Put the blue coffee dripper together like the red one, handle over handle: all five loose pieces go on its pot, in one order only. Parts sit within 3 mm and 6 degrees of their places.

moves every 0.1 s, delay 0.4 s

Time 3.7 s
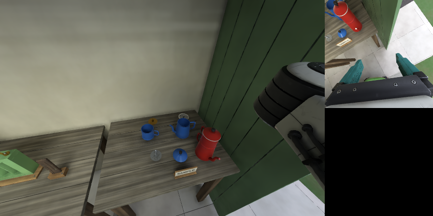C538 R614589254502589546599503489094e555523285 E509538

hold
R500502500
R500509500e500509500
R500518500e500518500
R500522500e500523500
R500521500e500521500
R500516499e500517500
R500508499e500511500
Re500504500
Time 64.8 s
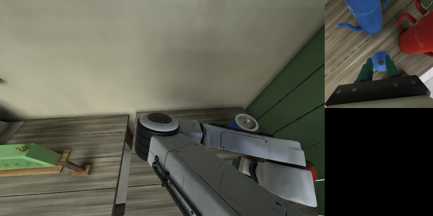C550 R584636275517592535590500456036e496563276 E490550

hold
hold
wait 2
R501510502
R502520504e501511495
R502524505
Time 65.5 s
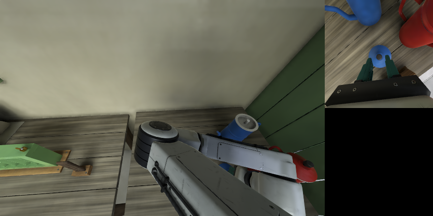C550 R583641272516592534590500456036e496565275 E490550

R502522504
R502517503
R501512502
R500506501
hold
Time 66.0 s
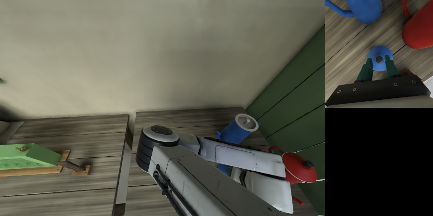C550 R583649274516592534590500456036e497568274 E490550

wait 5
R500500500500500499464
hold
R500500500500500500500
hold
hold
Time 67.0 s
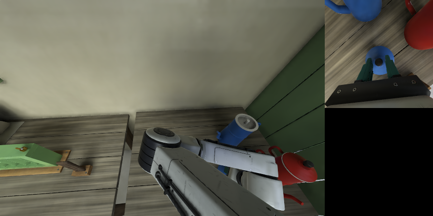C550 R584653275516592534590500456036e498570274 E490550

hold
hold
hold
R500493500
R500482500
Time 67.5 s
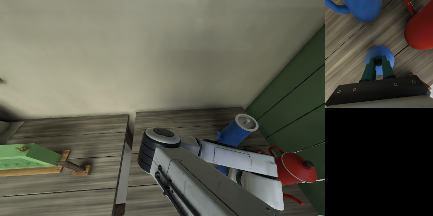C550 R584653275517592534590500456021e497570273 E490550

R501468502
R503456506e497480509
R504448509e498477510
R504445511500499500500
R505445512
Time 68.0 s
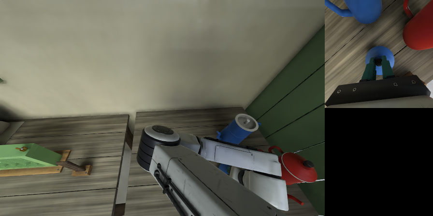C550 R583648275517592534590500456020e497568274 E490550

R505445513
R507446517501499500500
R509449523e506470512
R513456530500499500500
R516464539
